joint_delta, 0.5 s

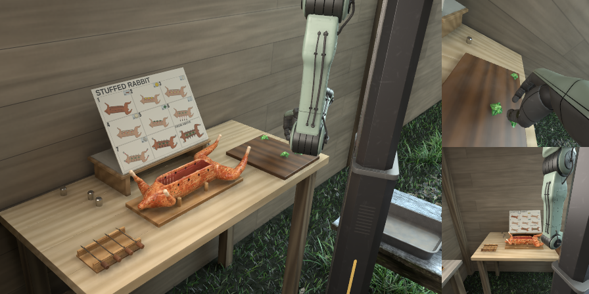R joints 90 -4 105 26 -74 -44, 176 -429 90, 1 0 -100, 68 -74 0, 10, tips 20 36 148, 21 76 150, 8 53 90, -13 48 80. Torso joints 831. Base. Camera -15 1236 839, 25 -86 -44, -95 -30 4

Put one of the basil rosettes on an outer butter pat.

R493490428503583477499t500500500i500500500m500500500r500500500 B500500500
